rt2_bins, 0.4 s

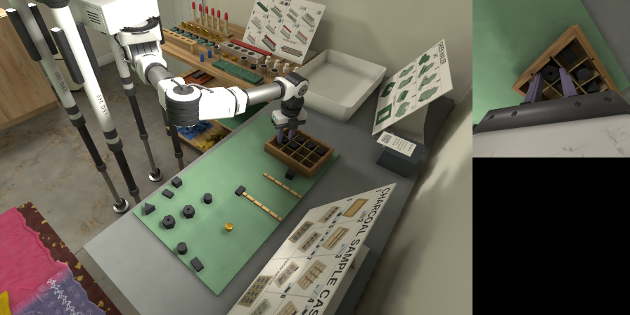R 732 161 849, 0 0 -100, 63 78 0, 33. Base. Camera 995 -563 1526, -38 58 -72, 82 56 2

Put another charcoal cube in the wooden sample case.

0 132 123 148 128 128 116 179 128 128 128
